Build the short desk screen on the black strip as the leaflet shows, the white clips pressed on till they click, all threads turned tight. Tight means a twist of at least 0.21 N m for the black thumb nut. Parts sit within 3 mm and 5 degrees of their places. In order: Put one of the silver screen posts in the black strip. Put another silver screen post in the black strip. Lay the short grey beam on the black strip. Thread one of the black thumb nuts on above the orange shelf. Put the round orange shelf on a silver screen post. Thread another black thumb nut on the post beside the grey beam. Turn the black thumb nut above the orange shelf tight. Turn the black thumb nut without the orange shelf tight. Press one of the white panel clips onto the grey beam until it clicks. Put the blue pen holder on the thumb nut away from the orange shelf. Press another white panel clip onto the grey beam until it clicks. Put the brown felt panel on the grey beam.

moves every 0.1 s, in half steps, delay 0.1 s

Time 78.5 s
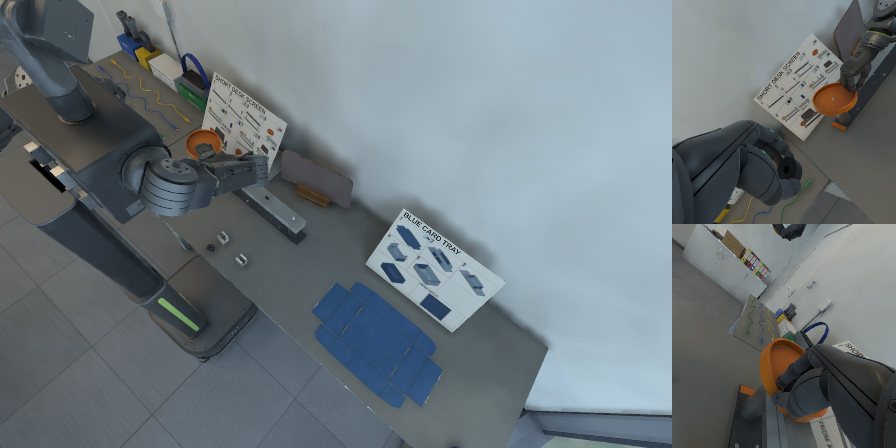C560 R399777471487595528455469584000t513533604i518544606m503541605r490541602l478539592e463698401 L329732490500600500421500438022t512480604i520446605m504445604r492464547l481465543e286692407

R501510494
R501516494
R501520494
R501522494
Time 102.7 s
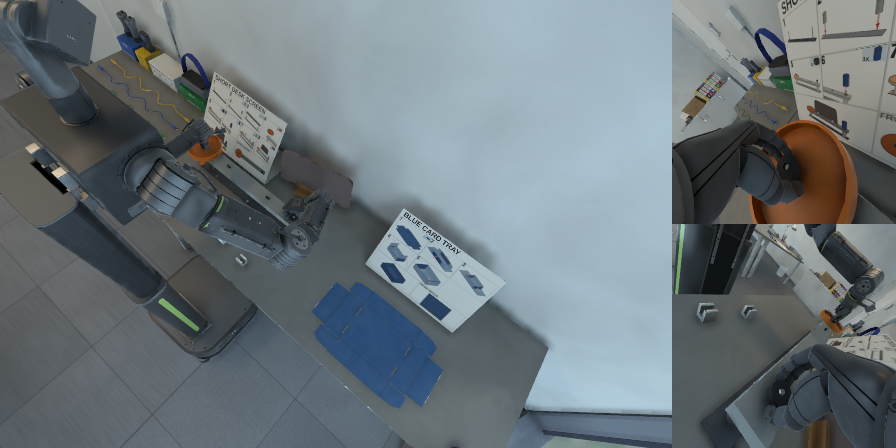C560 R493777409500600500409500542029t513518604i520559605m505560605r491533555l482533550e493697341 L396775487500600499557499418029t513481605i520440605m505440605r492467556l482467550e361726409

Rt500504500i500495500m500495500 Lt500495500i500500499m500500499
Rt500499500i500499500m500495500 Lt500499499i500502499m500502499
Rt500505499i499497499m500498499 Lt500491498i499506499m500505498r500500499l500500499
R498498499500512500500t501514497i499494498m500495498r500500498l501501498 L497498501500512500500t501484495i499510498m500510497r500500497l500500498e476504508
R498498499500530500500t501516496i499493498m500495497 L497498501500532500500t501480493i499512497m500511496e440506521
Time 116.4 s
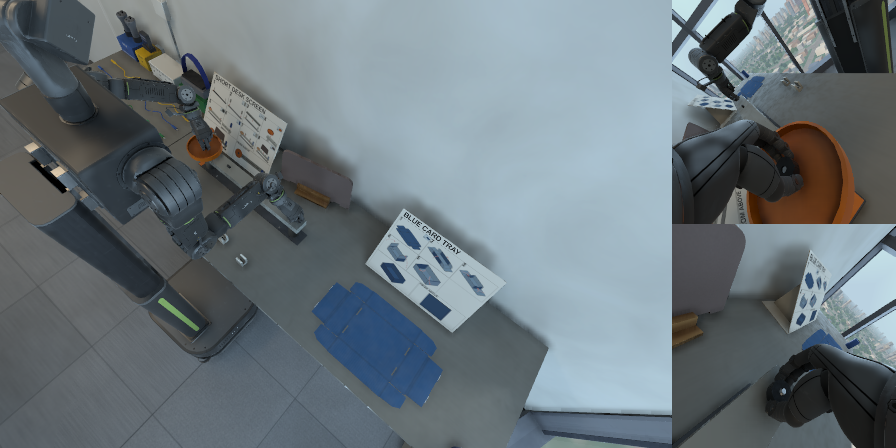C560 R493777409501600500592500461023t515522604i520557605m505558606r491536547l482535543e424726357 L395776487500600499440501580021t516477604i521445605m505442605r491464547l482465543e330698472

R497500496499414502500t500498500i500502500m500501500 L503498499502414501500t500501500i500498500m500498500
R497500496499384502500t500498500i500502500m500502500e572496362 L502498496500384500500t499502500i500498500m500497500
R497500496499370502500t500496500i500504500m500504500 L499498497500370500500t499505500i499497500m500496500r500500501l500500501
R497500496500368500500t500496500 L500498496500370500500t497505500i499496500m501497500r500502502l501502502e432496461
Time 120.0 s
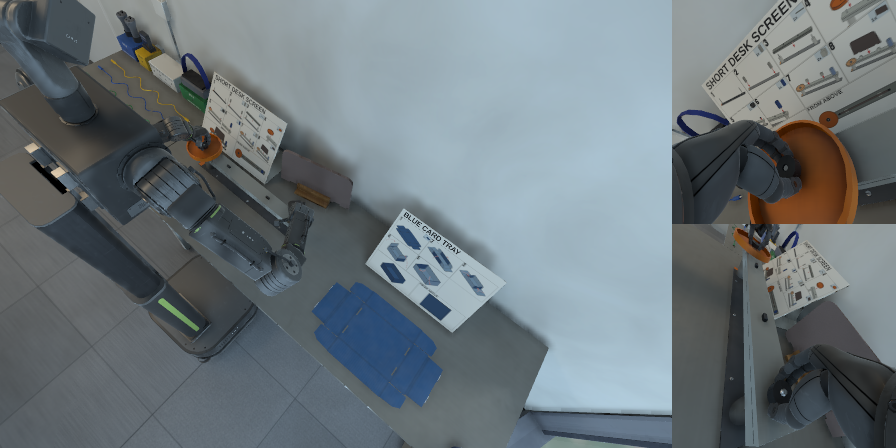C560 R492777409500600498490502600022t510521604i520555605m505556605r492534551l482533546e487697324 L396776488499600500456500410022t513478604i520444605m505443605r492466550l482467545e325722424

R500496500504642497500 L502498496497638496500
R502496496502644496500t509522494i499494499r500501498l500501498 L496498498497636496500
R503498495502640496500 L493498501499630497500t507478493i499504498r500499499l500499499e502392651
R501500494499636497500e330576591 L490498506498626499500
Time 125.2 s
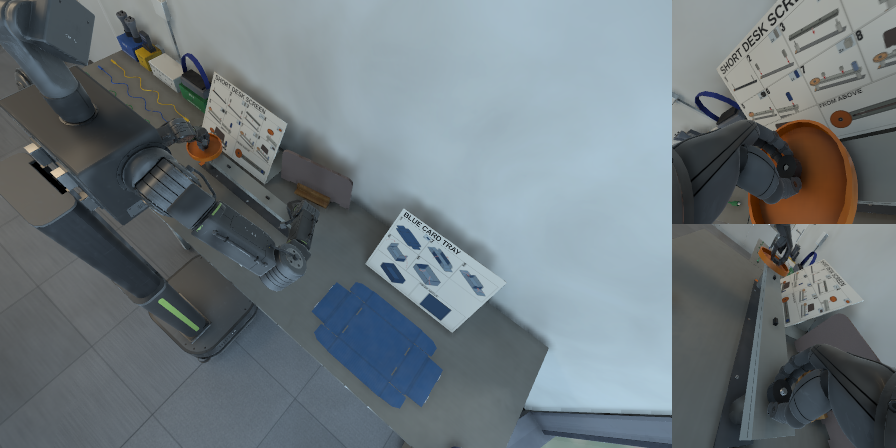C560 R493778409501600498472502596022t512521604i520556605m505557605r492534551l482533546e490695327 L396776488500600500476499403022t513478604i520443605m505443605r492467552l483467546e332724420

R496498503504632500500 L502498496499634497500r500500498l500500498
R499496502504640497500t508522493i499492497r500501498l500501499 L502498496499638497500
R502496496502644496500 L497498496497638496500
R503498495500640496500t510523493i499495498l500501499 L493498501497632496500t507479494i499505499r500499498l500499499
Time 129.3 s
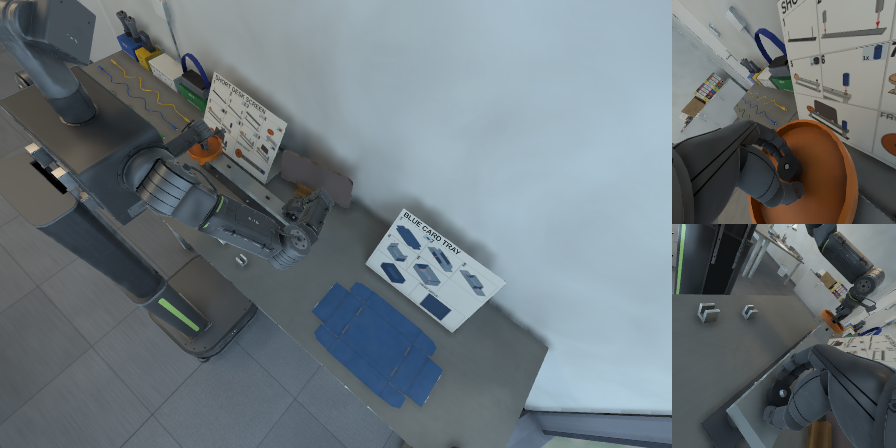C560 R492777408500600500409500542034t513516604i520562605m505562605r492534555l482533550e492698341 L396776487500600500557500418033t513484604i520438605m505438606r492467555l482467550e360726409

Lm500505500
Rt500504500i500495500m500495500 Lt500496500i500504500m500504500
Rt500499500i500495500m500495500 Lt499497500i499500500m500499500
Ri500495500m499500500 Lt499497500i500499500
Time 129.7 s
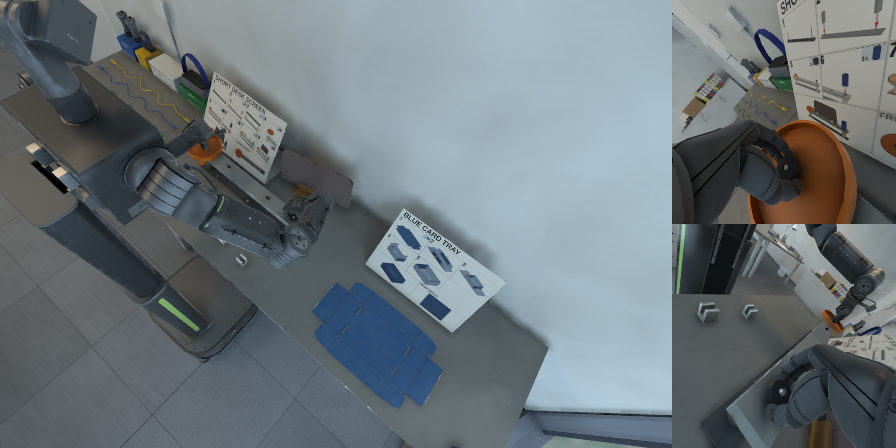C560 R493777409500600500409500542026t512519605i520557605m505558605r492534555l482533550e492698342 L396776488500600500557500418026t513480604i520441605m505442605r492467555l482467550e360726409

R498498499500502500500t501507499i499498499m500498499 L498500499500502500500t500496499i499503499m500504499
R498500499500516500500t502516496i499495498m500495497r500500498l500500498 L498500499500516500500t501488497i499508499m500508498r500499498l500500498e476504508
R498500499500536500500t502523493i498491497m500491496 L497500501500536500500t502481494i499511497m500511496r500500497e438506520
R498498499501572498500t502521494m499490497r500500497l501500498 L497498501501570498500l500500498e390506536
R498498499501606498500i498490497l501500498 L496500500499604497500t502481494i499510497m500511496r500500498l500500498e353496551
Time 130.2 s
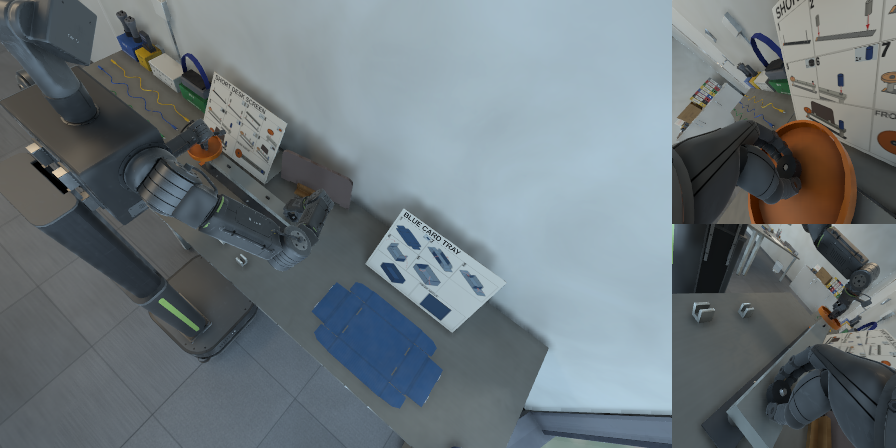C560 R493778409500600500413500549023t513521604i520555605m505557605r492534554l482533548e492697340 L396776488500600500550500414023t513478604i520442605m505443605r492466553l482467549e356726410

R498498499501626498500m500490497r500500498 L496500498499624497500i499509498m500510497r500500498
R498500499500630500500r500500498l500500498e480490425 L498498499499630497500m500509497r500500498l501500498
R495498502502626501500e447526428 L501498498501630498500r500500498
R494498504504626500500m500489496r500500498l500500498 L501498498501630498500
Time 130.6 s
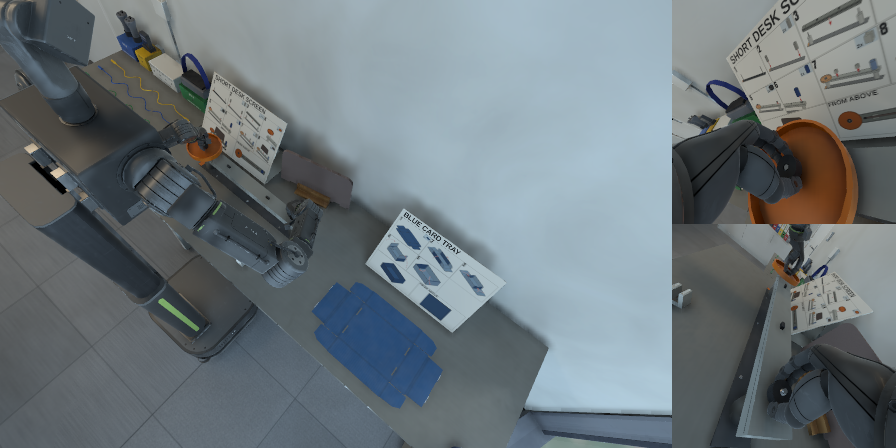C560 R493778408501600498460502592022t512521604i520556605m505557605r492533552l483533546e491695327 L396776488500600500489500401022t514478604i520443605m505444605r492466551l482467547e332725420

R496498504505630498500 L502498496501634498500t500480494r499500498l500500498
R499498502504638497500t506521493r500500498l500501498 L502498496499638497500
R504498497502642496500i500493498m499491496r500501498 L499498497497638496500e457380678
R503498495501642498500 L496500500496632498500t506480494i499505499r500499499l500499499
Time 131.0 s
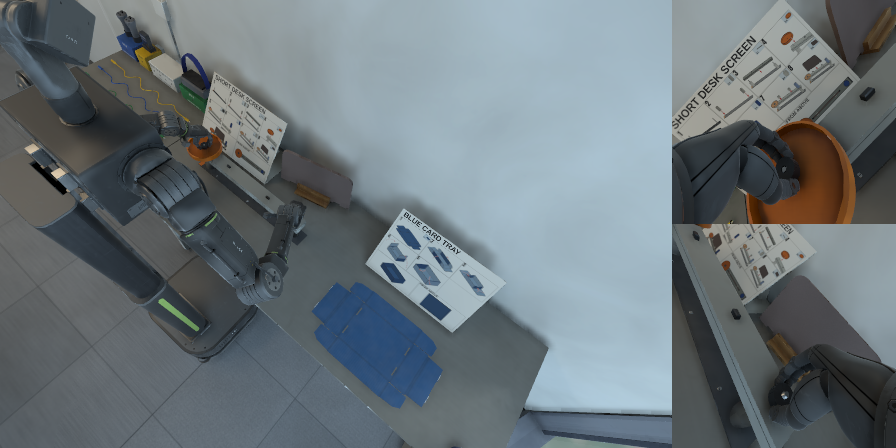C560 R492778409499600499522501598022t508520604i519553605m505556605r492533550l482533545e472708319 L397776487499600500429500429022t510478604i520445605m504443605r492467549l483467545e313712443

R502498492499638497500t509522493i499494498m500490496l500501499 L493500505498628499500
R501500494498638499500e355560604 L495500506499630497500t508479493i499504499
R499498493498640499500t506520494i499492497m500489496r499501499e394542621 L498498504499636497500
R499498497499644497500 L501496498498642495500t502481494i498509498m501510497r500499499l500499499
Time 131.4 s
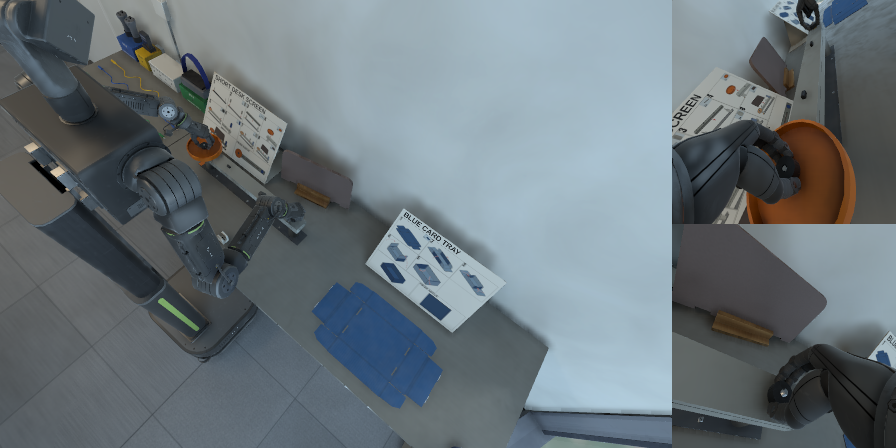C560 R493778409499600501590501543022t513521604i520555605m505557605r492534548l482534543e442723329 L396776488498600500400498508022t514477604i520443605m504443605r492466548l482466544e315696466

R498496499499638497500e401512669 L502496496497638496500t499482494i498510497
R495498497496600498500t500520494i498490497r500501499l500501500e418500640 L502496496497600496500
hold
R493498496497520501500
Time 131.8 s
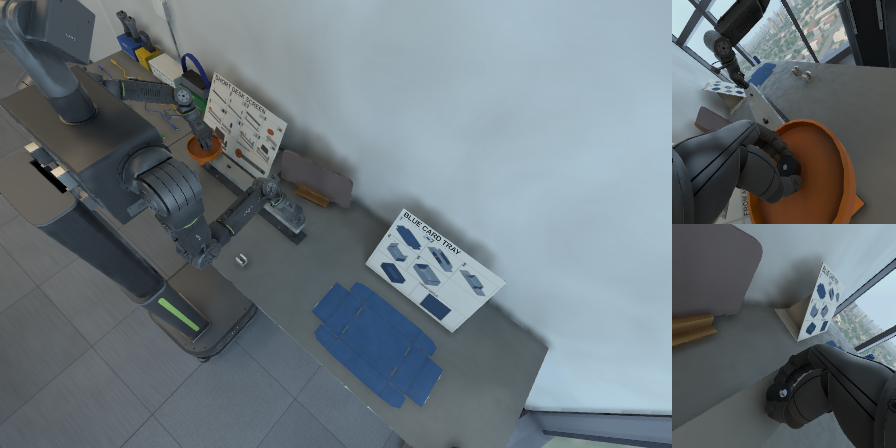C560 R493777409501600501595500469022t514521604i520555605m505556605r491535547l482535543e427727353 L396776488500600500434500575022t515477604i520443605m505442605r492465547l482465543e328698471

hold
R495498497 L500498496500502500500
L500498496t498481494i499509498r500499500
hold
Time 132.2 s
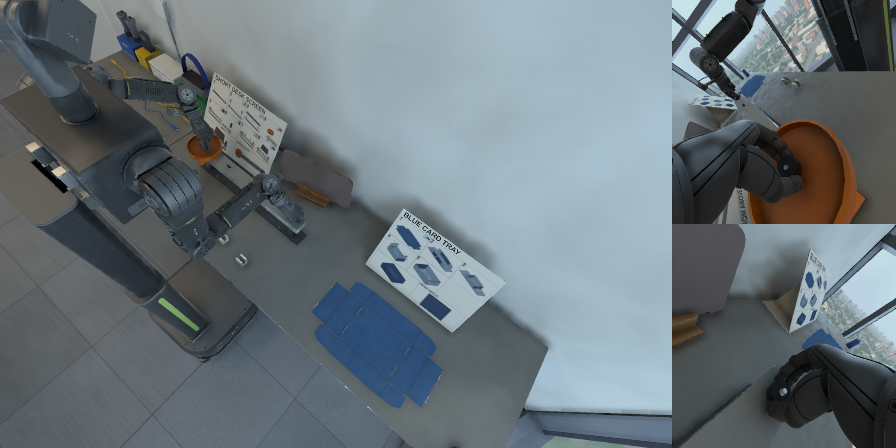C560 R493777409501600501592500461022t514522604i520556605m505557605r492536547l482536543e425726357 L396776488501600500440501580022t515478604i520443605m505443605r492465547l482465543e330698472

hold
Rt500510498i499495499m500494498 Lt499490497i499504499m500505498
R496500498499492502500t500499500i500499500m500499500 L502498496500492500500t501500500i500499500m499500500r500501500
R496500498499456502500i500501500m500501500e531506439 L502500496500456500500t501501500m500499500
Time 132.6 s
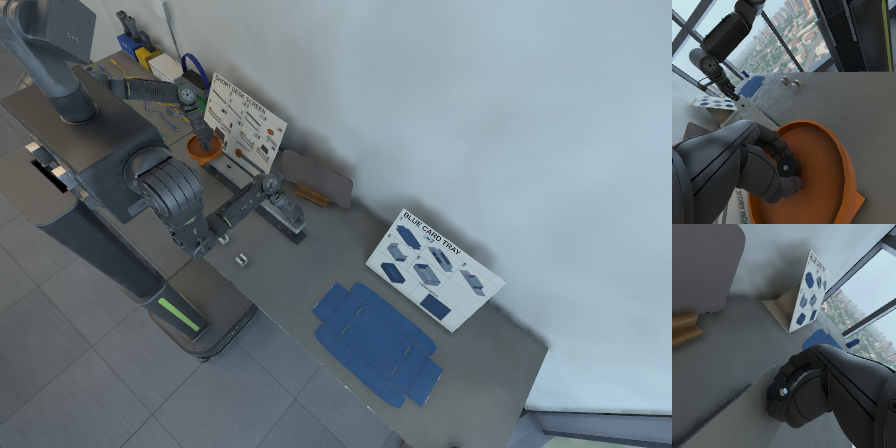C560 R493777409501600500592499461022t514521604i520556605m505557605r492536547l482536543e425726357 L396776488501600499440501580022t514478604i521444605m505443605r492464547l482465543e330698472

R496500498499414502500t500499500i500501500m500501500 L499500497499414502500t501501500i500498500m500498500e438488484
R497500496500382500500t500498500i500502500m500502500 L499500497501384503500t500501500i499497500m500497500
R497500496500370500500t500497500i500502500m500502500e590480357 L499498497502370501500t501501500i499497500m500497500
R497500496500368500500t499496500i500504500m500504500r500500502l500499503 L500496496501370498500t500502500i500497500m500497500e429496459
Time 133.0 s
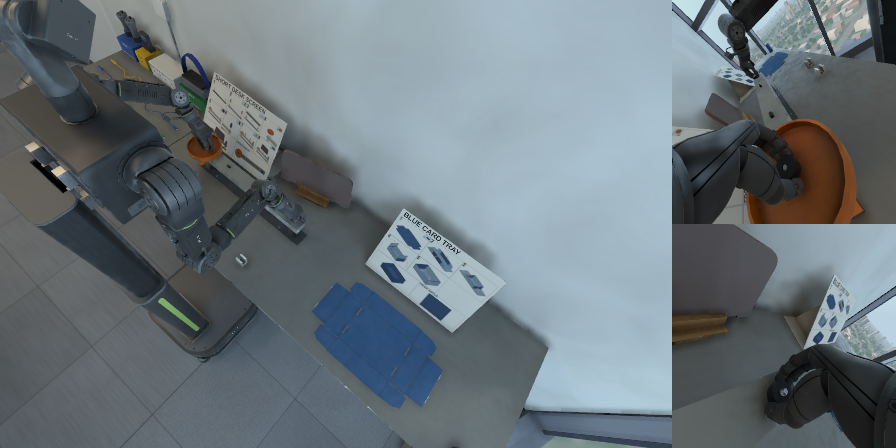C560 R493777409500600500600500497027t514519604i521558605m505560606r492536547l482536543e431727343 L396777488499600499415499552027t515481604i521441605m505440605r492465547l482465543e322697470

R498500499499370502500t499497500m500502500r500499503 L503496495499372497500i500499500m500497500e440528432
R498500499499368502500t499499500i499502500r500498506 L507496495500372496500
R498498499501366503500t499500500r500499503l501499504 L507496499502368496500t500501500m500499500
R499498497501366503500l500499503 L501496503504364497500t499501500m500501500r500501503l500501501
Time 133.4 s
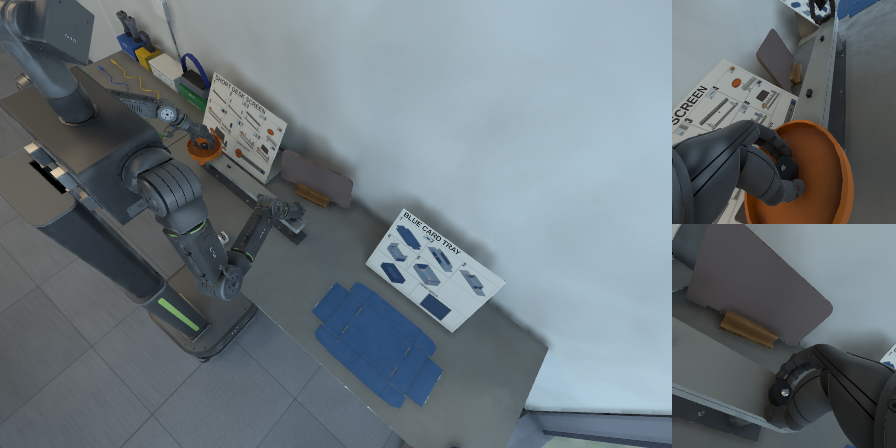C560 R492778409501600499574500567033t514516604i520562605m505562606r492535550l481535545e452720323 L396777487499600498402499481032t515482604i520439605m505437605r492465547l482465543e312700460

R499498493501368503500r500500502 L495496506504362500500i500499500l500502504
R505498489501374503500l500500501 L488498505504366502500t498501500m501501500r500501506l500501503
R512498486499380502500 L489500504503372504500
R514498489500382500500r500500502l501500501 L490500502501374503500l501501503
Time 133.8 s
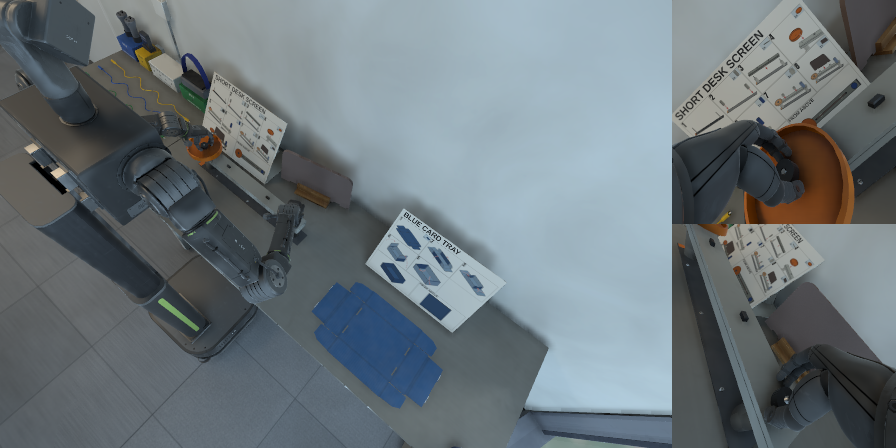C560 R491778410500600499505501600033t513516604i520562605m505562606r492534553l481534548e482701321 L397776487501600498442499418033t514483604i520438605m505438605r492466551l482466546e318717434

R509498496500376500500 L496500500501372503500r500500502
R502498501501370503500 L496498498501368503500
R496496503503366504500m501501500r500500501l500499501 L498498499501366503500r500500501l500500502e680512437
R496496503503392504500 L500498496500392504500r500500501e662498450
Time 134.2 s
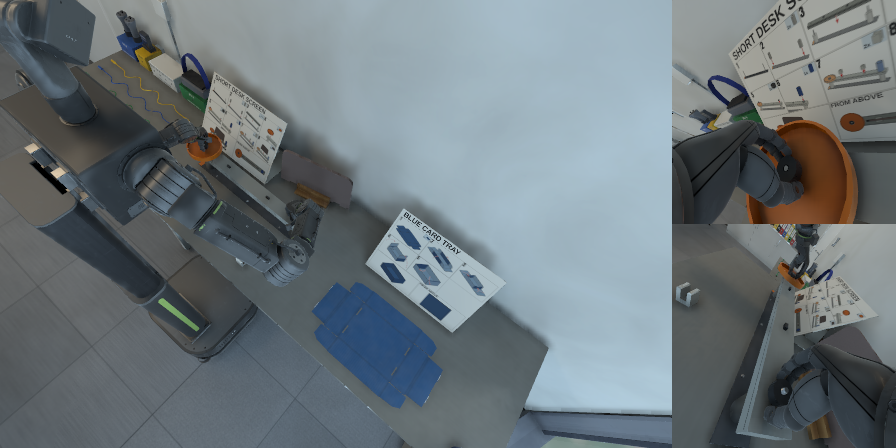C560 R493778408502600499440502580033t513516604i520562605m505561605r492534555l482534549e492695331 L396776488502600499512499401033t513483604i520438605m506438605r492467554l482467548e340726416

R496496503501432503500i501500500 L501500494500434504500
hold
hold
Rm499500500
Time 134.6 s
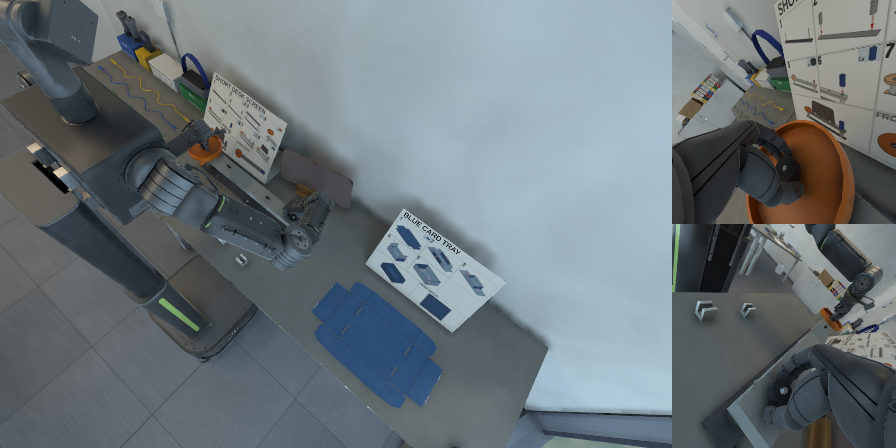C560 R493778409500600500410500543034t513516604i520562605m506563605r492534556l482533550e493697341 L397776488501600499556499417033t513484604i520438605m506438605r492467555l482467550e360726409

hold
Rt500503500i499496500m500496500 Lt500497500i500503500m500504500
Rt500505500i499495500m500495500 Lt500495500i500505500m500505500
Ri500495500m500495500 Li500505500m500505500
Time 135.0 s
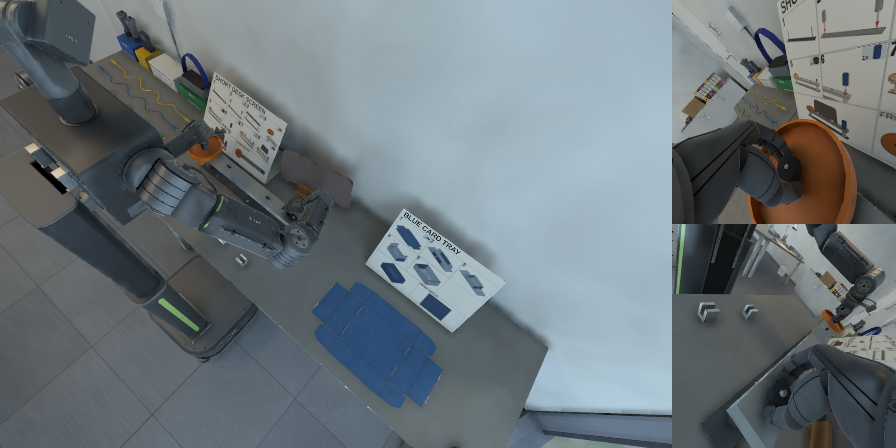C560 R493778408500600500409500542032t513517604i520561605m505562605r492534556l482533550e493697342 L396776487500600500557500418032t513483604i520438605m506439605r492467555l482467550e360726409

Rt500502500i500495500m500494500 Lt500496500i500505500m500500499
Rt499499500i500495500m500494500 Lt500496500i499500500m500500499
Rt499501500i500499500m500499500 Lt500496499i499503499m500504499
R498498499500506500500t500511498i499496499m500496498r500500499l500500499 L498500499500504500500t500489497i499506498m500508498r500500498l500500498
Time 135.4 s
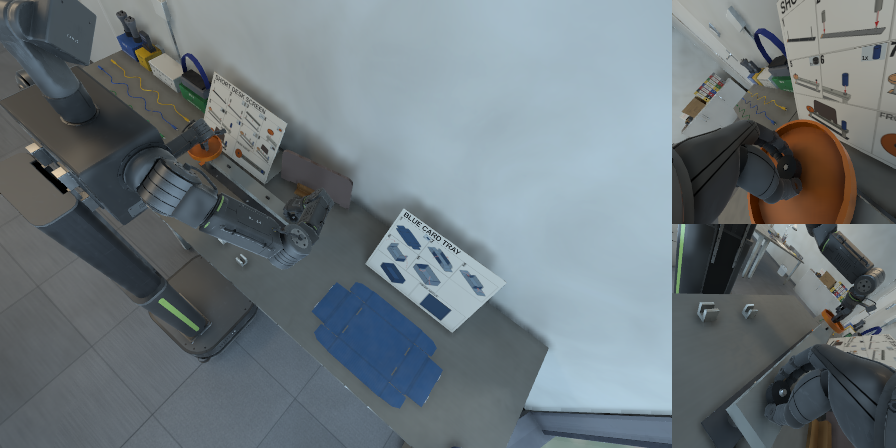C560 R493778409500600500409500542025t513518605i520556606m505556606r492534556l482533550e493697342 L396776488500600500557500418026t513479605i520442606m506440605r492467555l482467550e360726410

R500498500500522500500t501519495i499493497m500493496r500500497l501500498 L498498499500520500500t501487496i499508498m499509498e462504512
R498498499500546500500t502523493i499490497m499490496 L498498499500546500500r500500497l501500498e423506524
R498498499500582500500m499490496l501500498 L496498500501582498500t501487496i499508498m500509497l501499498e374502541
R498500499501612498500i498489497m499488496r500500498l501500498 L496500498499612497500t500486496r500500498
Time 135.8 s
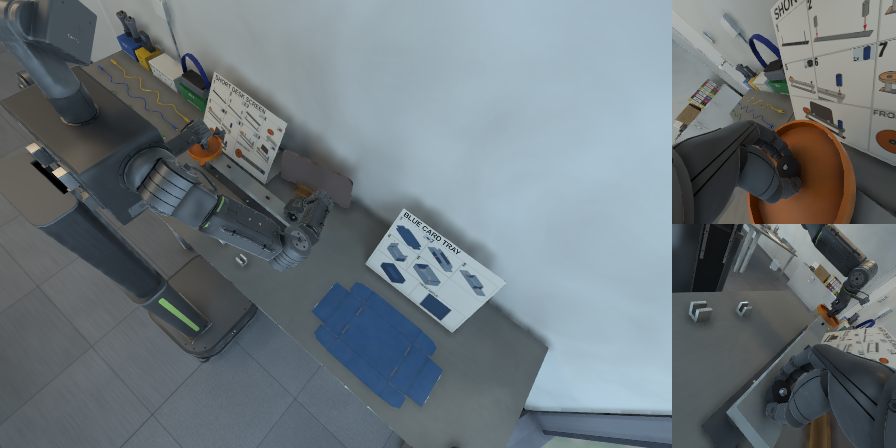C560 R493778409500600500412500548023t513520604i520555605m506557605r492534554l482533549e492697339 L396776488500600500552500414023t513478604i520442605m505442605r492467554l482467548e355727411

R498500499501626498500r500500498 L496500498499628497500t500485496i499508498r500500498l500500498
R496498500503628499500r500500498l500500498e469504424 L499498497499630497500t501481494i499509498m500509497r500500498l500500498
R493498501504626502500e433542428 L499498497501630498500t501480494m500510497r500500498
R494498504504628502500t503520494r500500498l500500498 L501498498501630498500r499500498l500500498
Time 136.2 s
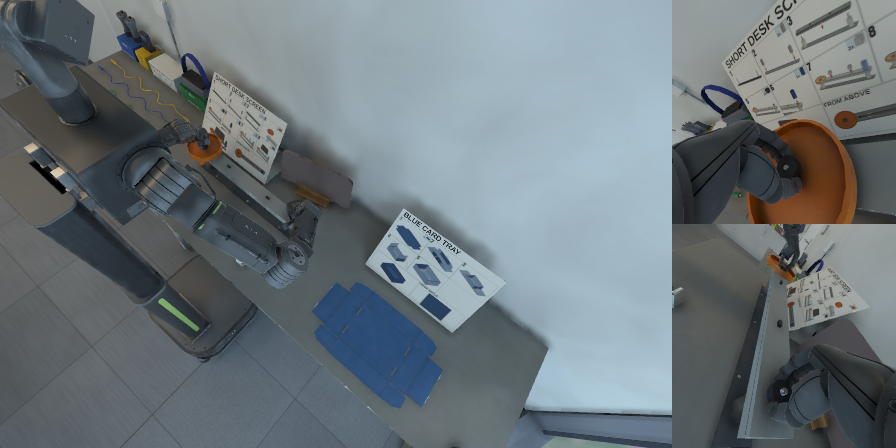C560 R493778409501600498465502594022t512521604i520556605m504556606r492534551l483533546e491694327 L396776488500600500483500401023t513478604i520443605m505443605r492467551l483467546e331724420

R496498503503634499500 L502498496499634497500l500499498
R500498500502640496500t507522493i499492497r500500498l500501498 L499498497499638497500
R502498496502644496500 L496498500497638496500r500499499
R503498495500640496500t510523493r500501499 L490498506499632497500t504479493i500502499l500499499e502388656
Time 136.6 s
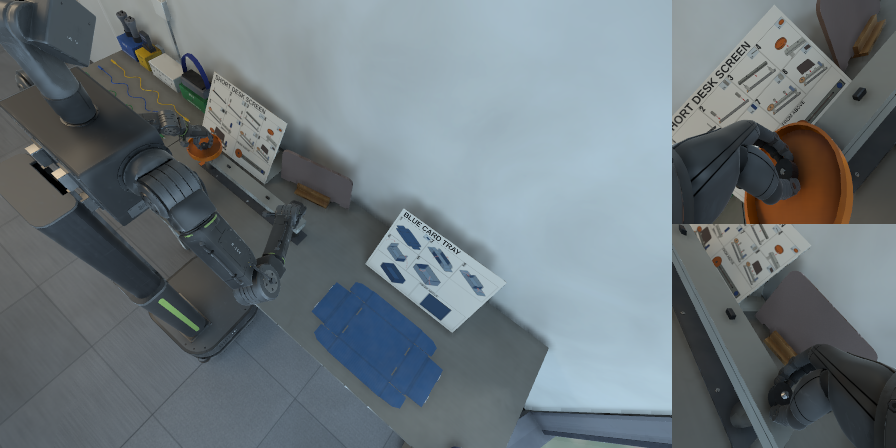C560 R492778409499600500537501593022t508520604i520553605m504556606r492534549l482533544e470709319 L397776486499600500418499442021t511479604i519448604m505443605r491467549l482466543e313711444

R501498494499636497500 L487500513498626499500e531424612
R498498495498638499500e372554606 L491498513501630498500t498482494m499510496r500499499
R497498496498642499500i498489497r499501499l500501499 L497496510499638497500t493486495i499503499m499512495
R498498499498646499500t502521493 L503496508498644495500t491488496i499506499m499514495r500499499
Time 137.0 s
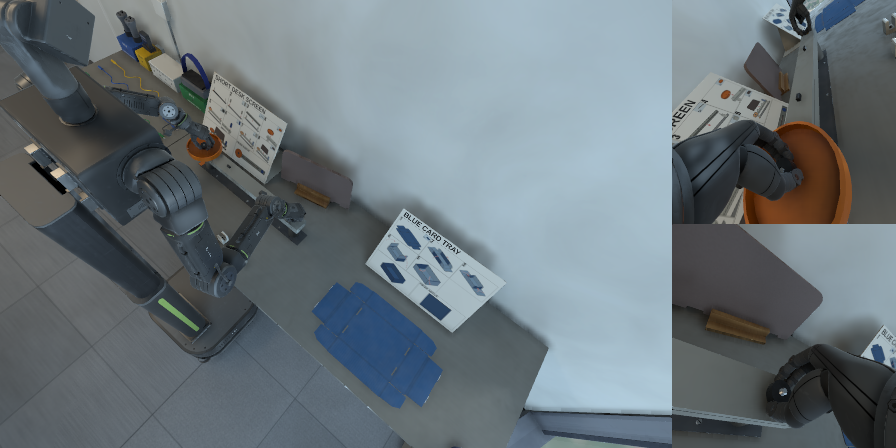C560 R493778409499600501588500547022t514521604i520555605m504556606r492534548l482534543e441724331 L396777486498600500400498505016t520473603i520447604m506442605r492466548l482465543e315696466

R497496501496628498500e404508662 L505496507497628496500t490488496r500499500e595510537
R495498502496586498500 L505494507497584496500e571502527
L508494506498542499500e541498516
Lt489486494i500504498m500513495
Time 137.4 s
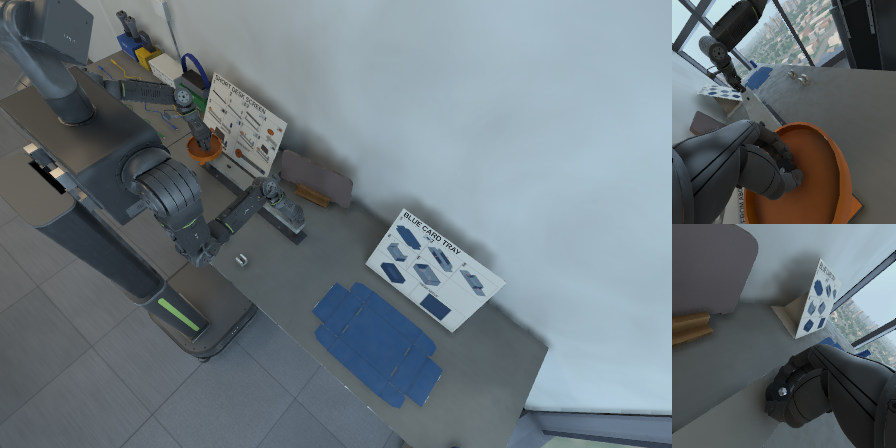C560 R493778408500600501596500471022t515521604i520555606m504555606r491535547l482535543e427727354 L395776487500600500432500573016t519473603i520447604m505442605r492465547l482465542e328698471

Rt501520494m501489495r500501499
Lt488486494i499503499
R496498500499500502500t501517495i498489497m500491496r500501500 L509496505t490488496i499502500m499511496
Rt500507499i499495499m500496499 Lt496495499i500501500m499505499
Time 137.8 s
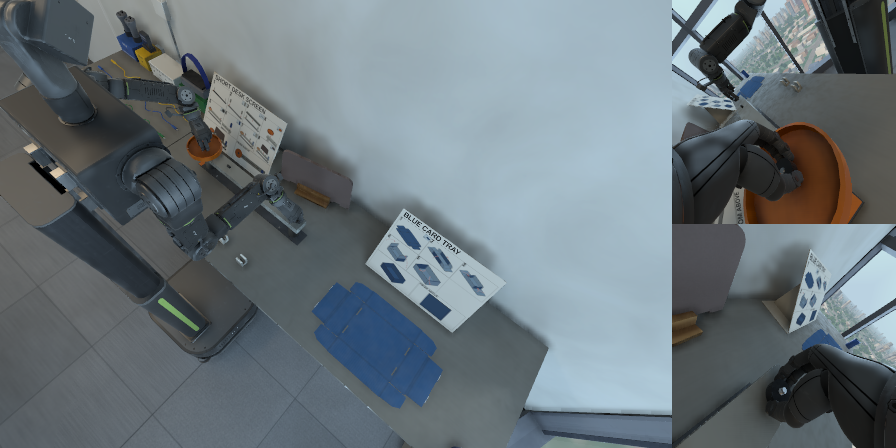C560 R493778409501600500592499461022t514522604i520556606m505556606r491536547l482535543e425726357 L395776487500600499440501580017t518474603i520448604m506442605r492465547l482465542e330698472

R496500498499496502500t500499500i499500500m499500500r500499500 L509498505503496499500t501500500i501500500m499500500
R498500499499464502500t500499500i500501500m500501500r500499500e523504451 L509498505503464499500t500501500i500499500m500499500
R498500499499422502500t500498500i500501500m500501500 L506498501502422501500t499501500i500499500m500498500
R497500496499388502500t500498500i500502500m500501500e565496367 L504498500500388500500t497502500i499499500
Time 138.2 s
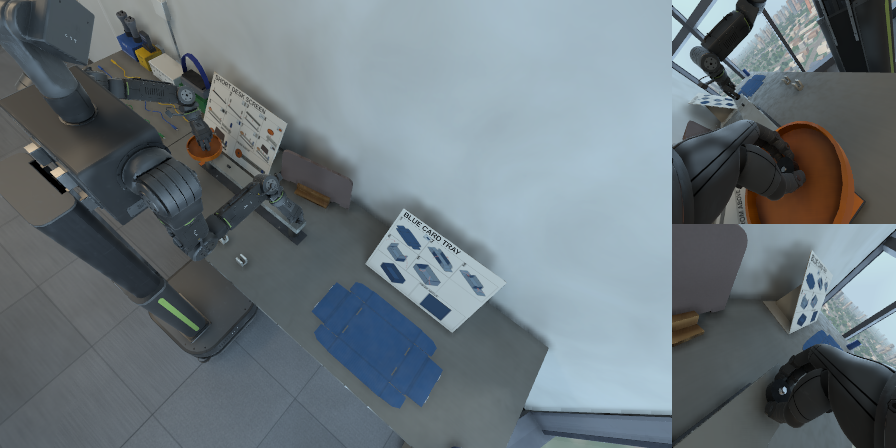C560 R493778409501600500594499465025t514520605i520558606m504558606r492535547l482535543e426726355 L395776487500600499436501577020t522476604i521445605m505441606r492465547l482465542e329698472

R497500496500372500500t500496499i500504499m500504499 L503498499502372501500t497505500i499497499m500496499
R497500496502370501500t499496499i500505499m500505499r500500503l500499503 L501498498500370500500t495506500i499496499m500496499r500502502l500501501e430490466
R498500499502372501500t499498500i500503499m501503499r500499503 L504498496499374497500t495505501i498495500r500501505l500502504e440516445
R498498499501374503500r500499506l500499505 L507496495500376496500t495503500i498496500r500501504l500501503
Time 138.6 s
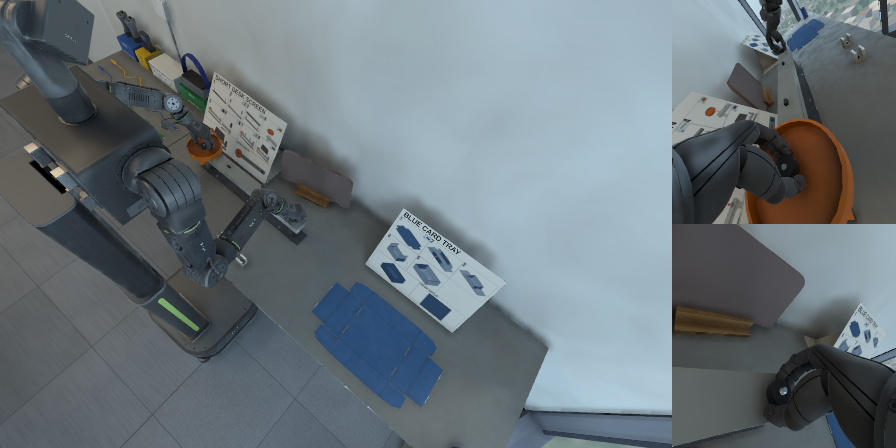C560 R493778409501600499595499531032t514516604i520562605m504562606r492535548l482534543e438725333 L395777488498600500402498520029t518481604i521440604m506437605r492465548l482465543e317695468

R498498499500370500500t499500500 L509496496502374496500t497501500i499498501l500501505e478588372
R496498498501368503500l500500502 L504496500504368497500i500500501r500500502
R498500495501366503500r500500502l500500501 L497496505503362499500m500501500l501501503
R503500490501372503500r500500502l500500501 L490498506504364502500i501501500m500502500r500500502l501500501
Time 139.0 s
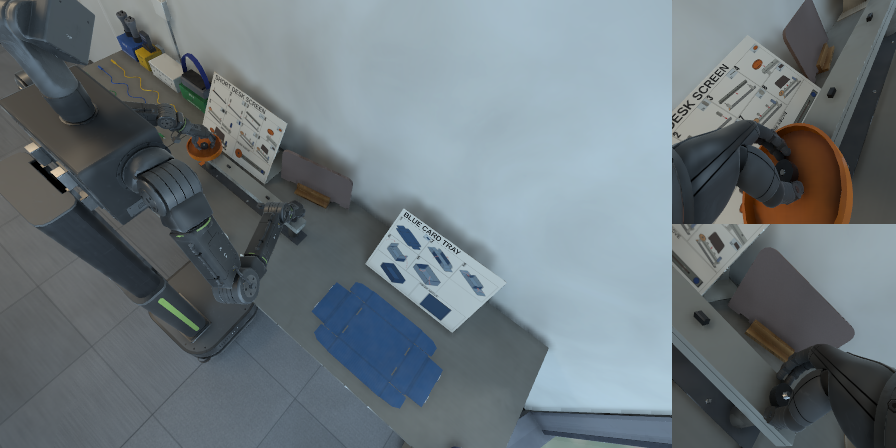C560 R491778410501600499548500588034t513516604i520563605m505563605r492534553l482533548e465713319 L397776487500600498412499452034t513483604i519437605m506436605r492466552l482467548e312707450

R512498486499380502500 L488500505503370504500r500500502l500500501
R515498488498384499500l501500501 L490502502501374503500l500500501
R513498493500378500500 L493500501501372503500r500500502e638552395
R504498500501370503500i499499501 L495500497500368504500
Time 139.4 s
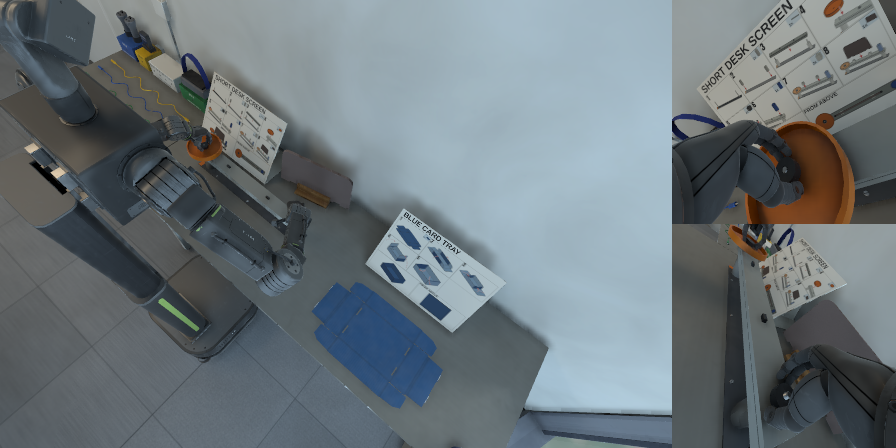C560 R492778408501600499478502597035t513516604i520563605m505563605r492534555l482533549e490695325 L397776488502600499469499405033t513483604i520438605m506437605r492466554l482467550e326722424

R499498502503366504500i499498501l500500501 L496498498500364504500
R496496503503380504500 L500498496500380504500e675502443
R497496501501420503500i500498500 L501500494501420503500
hold
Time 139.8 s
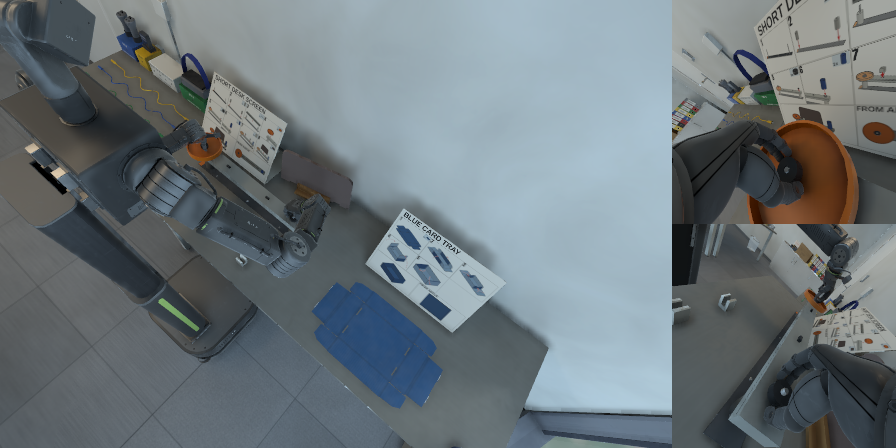C560 R493778408501600500418501558034t513516604i519563606m505563605r492534555l482533550e492697337 L396776489502600500542499409033t513483604i520438605m506438605r492466556l482467550e351727413

L496500491499486502500
Ri501500499
hold
Ri500501500 L497500501
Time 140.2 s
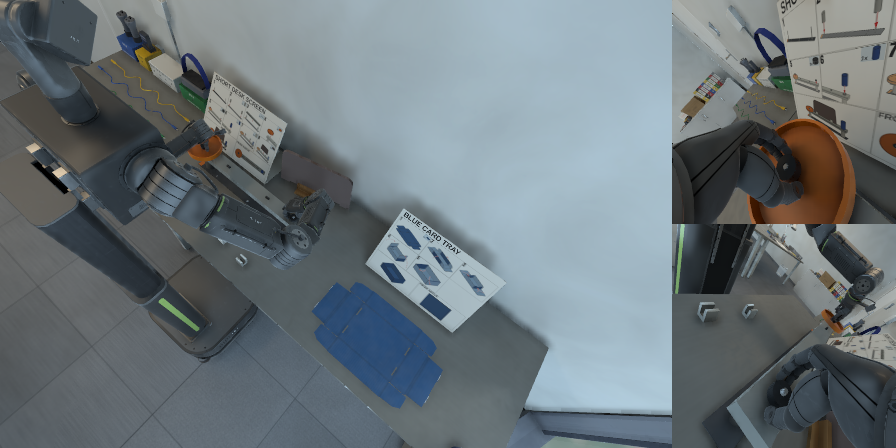C560 R493778408500600500410500543033t513516604i520561605m505563605r492534555l482533550e493697341 L396776487501600500557499418033t513483604i520438605m506438605r492466556l482467550e360726409

R499500502
hold
L499500502
hold
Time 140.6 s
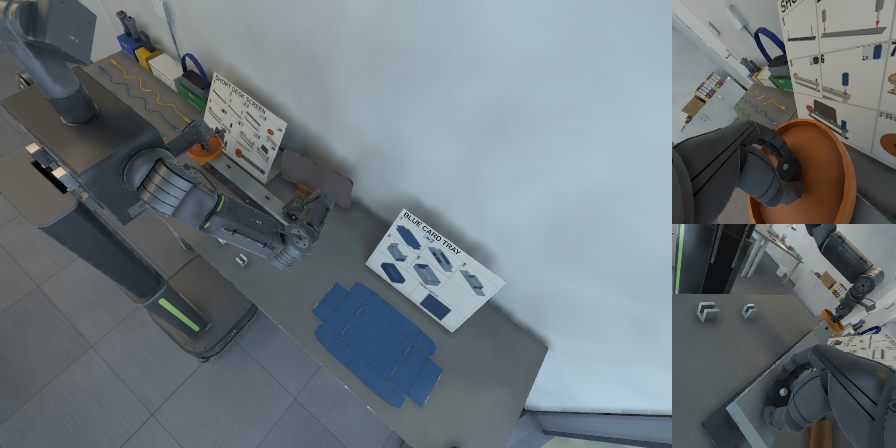C560 R493778408500600500410500543034t513516604i520562605m505563605r492534555l482533550e493697342 L396776488501600500557499418033t513483604i520438605m506438605r492466556l482467550e360726410

hold
hold
Rt500504500i500496500m500496500 Lt500497500i500504500m500504500
Ri500495500m500495500 Lt500496500i500505500
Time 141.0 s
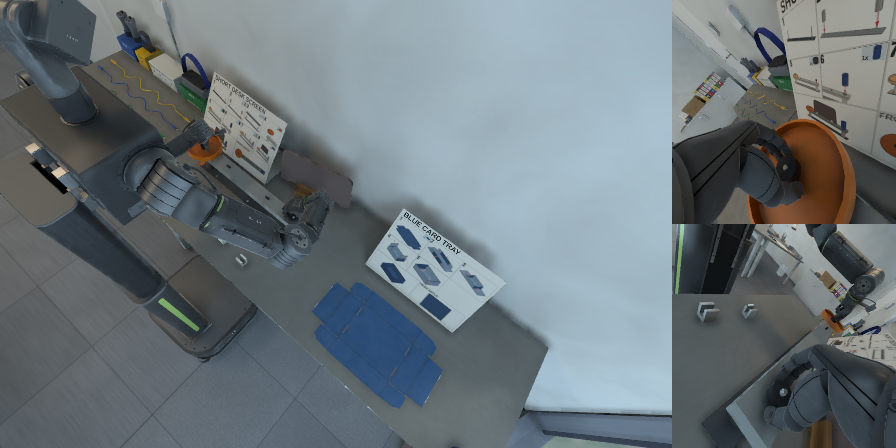C560 R493778408500600500410500543034t513516604i520562605m505563605r492534555l482533550e493697342 L396776488501600500557499418033t513483604i520438605m506438605r492466556l482467550e360726410

Ri500495500m500495500 Li500505500m500504500
Rt499503500i500495500m500495500 Lt499497500i500505500
Rt499498500i500495500m500495500 L496500498500502500500t499497500i499500500m500499500
R498498499500504500500t500499500i500499500m500499500 L496500498500504500500t501487497i499507498m499506498r500500499l500500499
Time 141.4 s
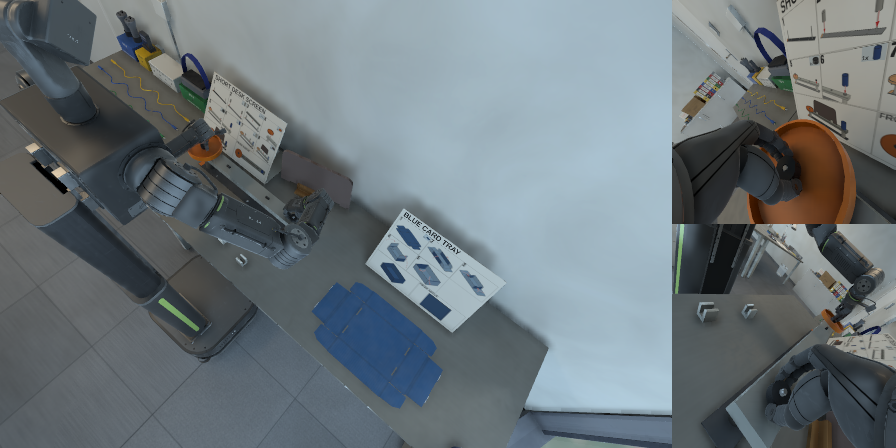C560 R493778409500600500410500543025t513519604i520556606m505557606r492534555l482533550e493697342 L396776488501600500557499418026t513480604i520442606m506441605r492466556l482467550e360726410

R498498499500520500500t501516497i499493498m500493497r500500499l500500499 L498500499500520500500t503472490i498515495m499514495r500500497l500500498e468504511
R498500499500542500500t503531489i498485494m499486493r500500497l500500498 L497500501500542500500t505462481i497522492m499520492l501500498e429506525
R498500499501578498500t505539481i497479491m499480490l501500498 L497500501500578500500i497520492m499518492r500500497l501500498e380504542
R498500499501610498500t505537482l501500498 L496500500501610498500t505462480i497521492m500519492l501499498
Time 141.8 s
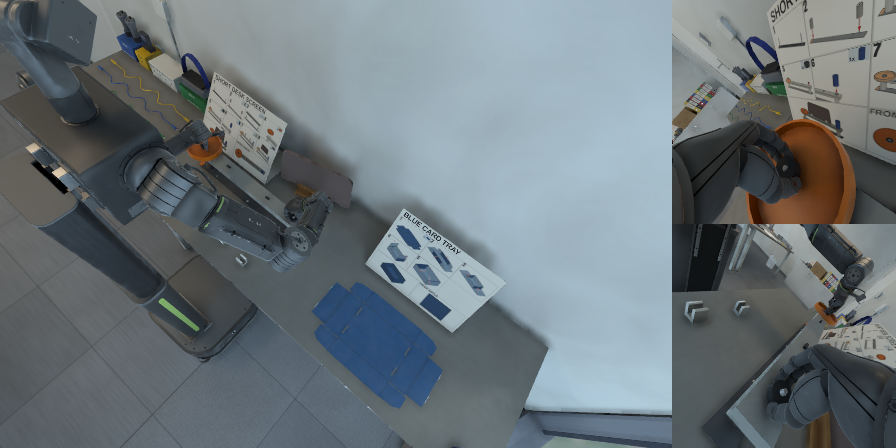C560 R493778408500600500417500555021t512521604i520555605m505556605r492534554l482533549e492697339 L396776488500600500545500410021t513478604i520444605m505443604r492466553l482467548e355727411

R498498499499626497500t505538481i497478491m500480490r500500498l501500498 L496500498501626498500m500518492r500500498
R496498500500628500500m500479490r500500498e473498426 L498498499501630498500r500500498l500500498
R493498501504626502500r500500498l500500498e438536428 L500500500501630498500
R492498503506626501500t510537481i493481492r500500498l500500498 L500498500501632498500t502462480r500500498l500500498
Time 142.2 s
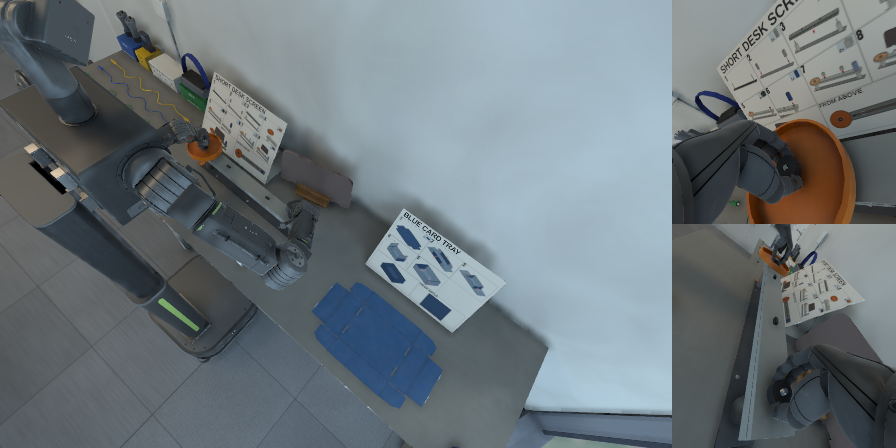C560 R493778408501600498472502596019t508523604i524552605m503556605r492534551l483533547e491694327 L396776488500600500476500403020t515477604i520444605m504444604r492466551l483467546e331724420

R496496503505632498500 L501498498499634497500
R503496504502640496500t511538480r500500498l500500498 L501500498499638497500r500499498l500499498
R505498498502644496500 L498500499497638496500
R507498495499640497500 L495500502498632499500i498517493e502388656
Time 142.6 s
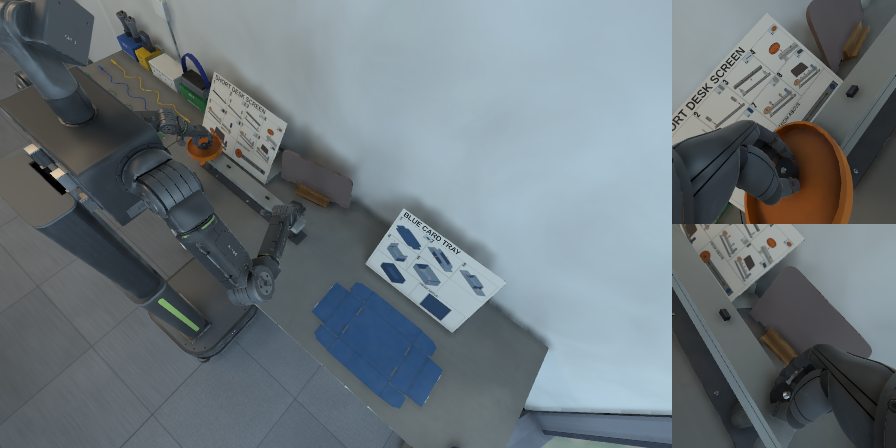C560 R491778409499600500535501594019t509522604i518553605m498555605r492534549l482533545e471709319 L397776487499600500420500440020t511478604i519447605m503444605r492466549l482466544e313711444

R505498491499636497500 L492500507498626499500
R503500490498638499500t509537481i499479491m506479489r500501499l500501499e369556604 L496498507500630500500t509460479r499499499l500499499
R502498492498644499500e399540624 L498498504499638497500
R502498492498646499500e410526647 L502498501498644495500t504463480i496520492
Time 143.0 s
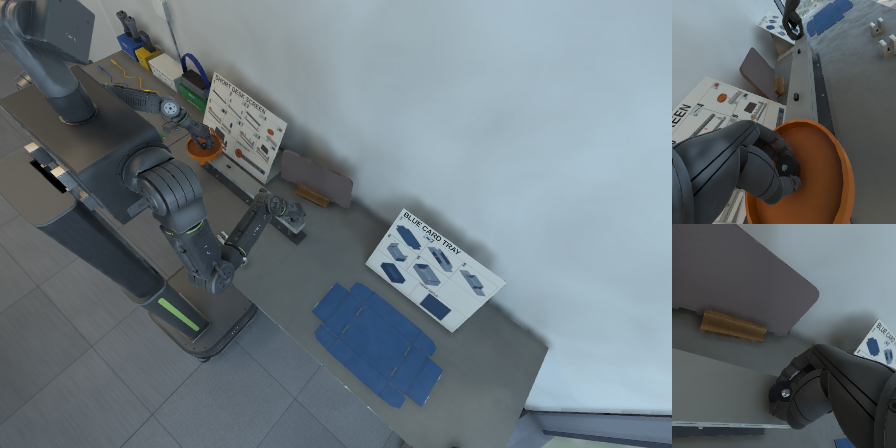C560 R493778409499600501595501531021t510522604i515556605m501555605r492534548l482534543e441724330 L396777488498600500402498521020t514477604i521444605m503444605r492465548l482465543e315696466

R498496495498634499500m502480490r499501499l500501500e401510665 L503496499496632494500
R493498496496592498500 L503496499497590496500
Rt513539480m501486493r500501500
L504498497500516500500
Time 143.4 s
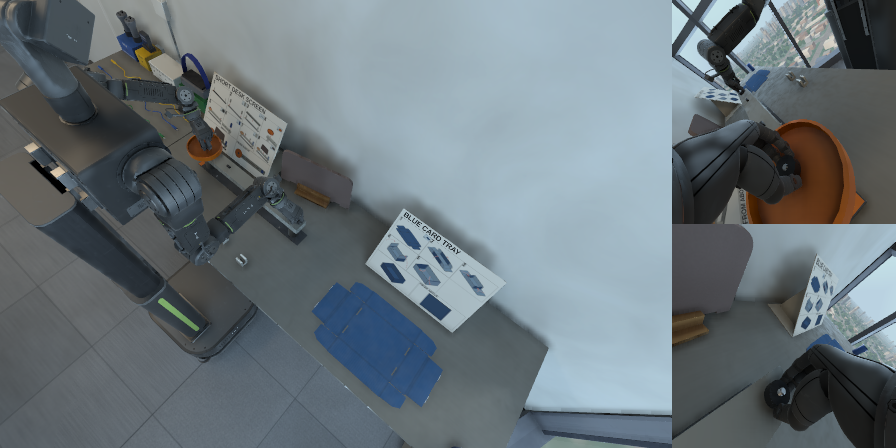C560 R493778408500600501594500465017t504523603i514555605m502551604r491535547l482535543e427727353 L396777488500600499437501578020t515477604i522445605m503444605r491465547l482465542e329698471

hold
Rt515535482i503476490r500501499
hold
Rt513530486m501489495 Lt501466483i496519493m501517492r500499500
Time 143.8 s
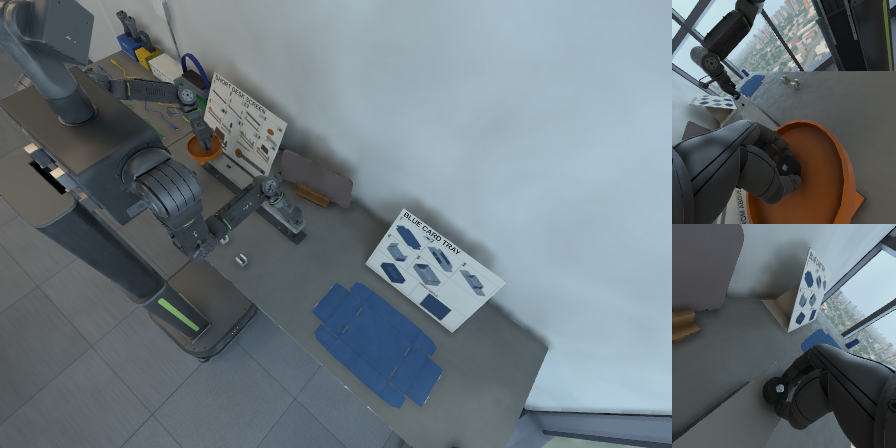C560 R492778407501600500592499461014t506526602i515556605m504550603r492536547l482535543e425726355 L396776488500600500440500580020t515477604i522445605m503444605r491465547l482465542e331698472

Rt506515496i501489497m500495498 Lt500483495i498509498m501508498
Rt499500500i499500500m499500500r500499501 L504500497t500501500i500499500m499500500r500501500
Rt500499500i499501500m499501500 L503502499m499499500r500501500
R498500508i499501500m500502500 Lt500500499i500498500m500498500
